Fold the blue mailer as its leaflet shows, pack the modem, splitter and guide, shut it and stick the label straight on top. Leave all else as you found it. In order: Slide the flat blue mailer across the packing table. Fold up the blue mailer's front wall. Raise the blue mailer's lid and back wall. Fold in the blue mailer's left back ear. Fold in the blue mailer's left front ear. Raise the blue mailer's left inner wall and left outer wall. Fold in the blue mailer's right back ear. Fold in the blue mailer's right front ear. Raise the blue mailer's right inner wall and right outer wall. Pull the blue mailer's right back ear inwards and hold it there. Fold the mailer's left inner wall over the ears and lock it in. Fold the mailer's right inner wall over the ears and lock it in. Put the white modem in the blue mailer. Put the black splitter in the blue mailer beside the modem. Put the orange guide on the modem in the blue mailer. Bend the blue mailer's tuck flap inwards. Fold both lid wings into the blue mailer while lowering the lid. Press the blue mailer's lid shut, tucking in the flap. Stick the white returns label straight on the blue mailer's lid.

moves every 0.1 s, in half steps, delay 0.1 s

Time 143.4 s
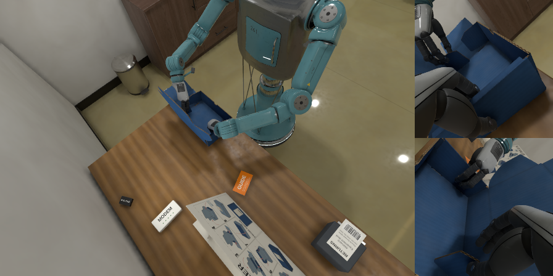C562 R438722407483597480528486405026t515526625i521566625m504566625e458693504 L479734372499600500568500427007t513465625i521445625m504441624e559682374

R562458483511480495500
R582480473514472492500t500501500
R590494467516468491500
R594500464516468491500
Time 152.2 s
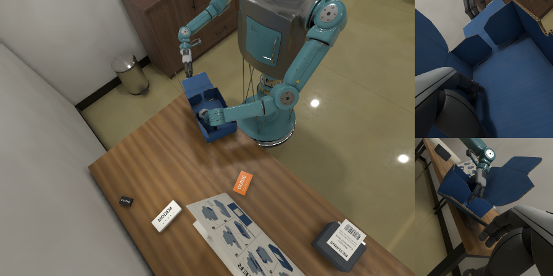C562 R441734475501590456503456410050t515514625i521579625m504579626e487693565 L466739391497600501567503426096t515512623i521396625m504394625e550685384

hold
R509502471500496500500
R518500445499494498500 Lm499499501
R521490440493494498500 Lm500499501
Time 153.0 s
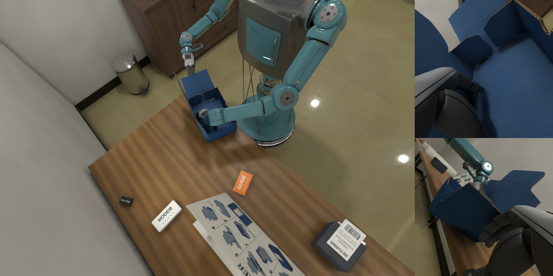C562 R446729460504584446507446416050t515514625i521579625m504579626e487698559 L466739391497600501567503426096t515512623i521396625m504392625e550685384

R516454452474492497500 Lm500500501
R518460445476490496500
R518468439478486496500
R517484435481480497500
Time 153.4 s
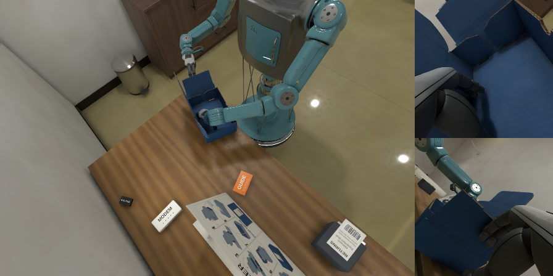C562 R450719449510572432510431428050t515514625i521579625m504579626e488702552 L466739391497600501567503426096t515512623i521396625m504393626e550685383

R518500431482476497500m501501499 Lm500501500
R520510430489478497500
R520514430496482499500m500501500
R520516436502488501500i501500500
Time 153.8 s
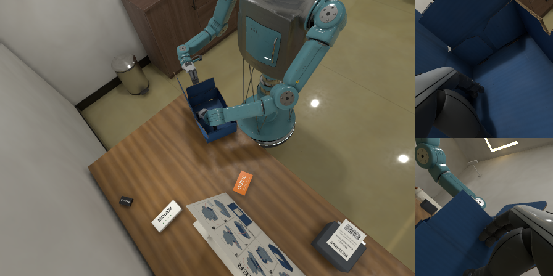C562 R455718434523564427519423438050t515514625i521579625m505579625e483707537 L466739391497600501567503426096t515513623i521396625m504393625e550685384

R519516447507492502500
R515512463518498505500i501503501m500499500 Lm500501501
R507510479530500510500i500503501 Lt500499500
R505510486535500513500i500501500
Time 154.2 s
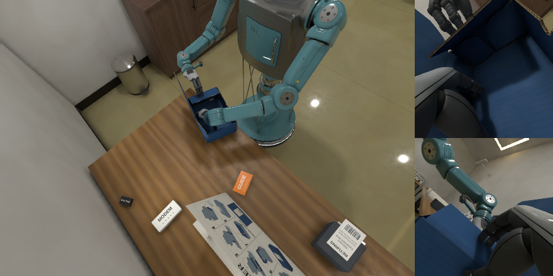C562 R458721425524571434524430433051t515513624i522579626m504579625e479707529 L466739391497600501567503426096t515513623i521396625m504393625e550685384

R505512486537500515500 Lm500502501
R505512486537500515500
R505514486537500513500t500502500m500501501 Lt501498500
R503514489537500513500
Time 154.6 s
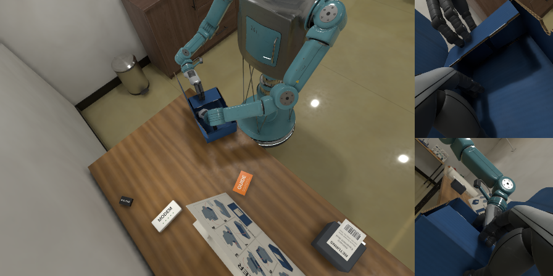C562 R459724423516588455531453418052t515513624i521580625m504579625e471703528 L466739391497600501567503426096t515513623i521396625m504393625e550685384

R503514489537502513500t500503500
R503516489537502513500t500504500 Lt500498501
R504516491537500513500 Lt500497501m500503502
R504516491537500513500
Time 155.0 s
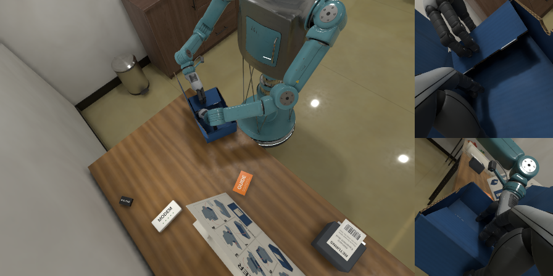C562 R459726422507598480534479408052t515512624i521580625m504580626e464699521 L466739391497600501567503426096t516511623i521396625m504393625e550685384

R502516491535500513500t500504500 Lt500496501
R500514494523500508500t500505500
hold
Lt500497500
